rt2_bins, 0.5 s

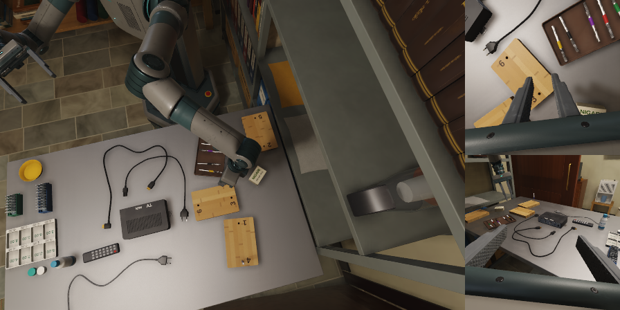R 570 -35 269, 25 94 -23, 95 -28 -13, 128. L 505 701 132, 22 -20 -96, -97 -12 -19, 34. Base. Camera 652 823 1053, -25 -14 -96, -49 87 0

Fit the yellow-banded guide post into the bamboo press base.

0 128 128 128 128 128 128 0 108 106 93 81 149 158 188 128 128 128
